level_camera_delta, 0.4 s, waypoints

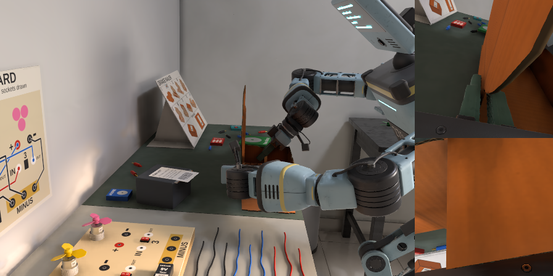R 190 422 1303, -65 75 8, -12 0 -99, 3. L 113 398 1112, 13 17 98, 99 -3 -12, 10. Base. Camera 1232, 0 26 96, 100 -1 0

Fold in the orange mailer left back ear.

R500502499500500501497 L503499473493499500535 B500500500
